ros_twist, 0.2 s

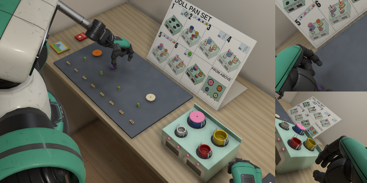R 538 -172 136, 21 46 -86, 36 79 50, 12, tips 15 33 124, 21 60 125, 4 61 125, -12 61 122, -28 63 109. L 414 466 85, 0 0 -100, -94 -34 0, 36, tips 15 -11 124, 15 -82 125, 7 -43 74, -10 -40 66, -21 -39 59. Base. Camera 99 -584 1029, 24 66 -71, 94 -34 0

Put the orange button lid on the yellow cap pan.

right_twist: {linear: {x: 0.000, y: 0.000, z: 0.000}, angular: {x: 0.00, y: 0.00, z: 0.00}}
right_gripper: {position: 0.012}
right_thumb: {thumb_x: 0.000, thumb_y: 0.000, thumb_z: 0.000}
right_index: {index_x: 0.000, index_y: 0.000, index_z: 0.000}
right_middle: {middle_x: 0.000, middle_y: 0.000, middle_z: 0.000}
right_ring: {ring_x: 0.000, ring_y: 0.000, ring_z: 0.000}
right_little: {little_x: 0.000, little_y: 0.000, little_z: 0.000}
left_twist: {linear: {x: -0.080, y: 0.212, z: -0.045}, angular: {x: -0.01, y: -0.01, z: 0.25}}
left_gripper: {position: 0.036}
left_thumb: {thumb_x: 0.000, thumb_y: 0.000, thumb_z: 0.000}
left_index: {index_x: 0.000, index_y: 0.000, index_z: 0.000}
left_middle: {middle_x: 0.000, middle_y: 0.000, middle_z: 0.000}
left_ring: {ring_x: 0.000, ring_y: 0.000, ring_z: 0.000}
left_little: {little_x: 0.000, little_y: 0.000, little_z: 0.000}
cmd_vel: {linear: {x: 0.000, y: 0.000}, angular: {z: 0.00}}
